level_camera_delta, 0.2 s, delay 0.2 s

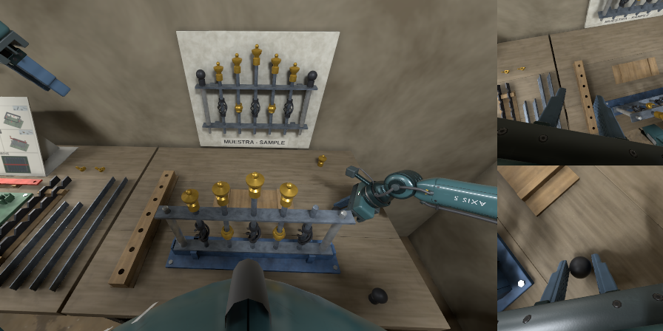R 281 528 351, -39 89 24, 52 0 86, 36. L -376 142 374, 18 90 39, 89 1 -45, 44. Base. Head 0 43. Camera 566, 0 69 73, 100 0 0

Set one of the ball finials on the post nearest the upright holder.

R500498500500500500464 B500500500
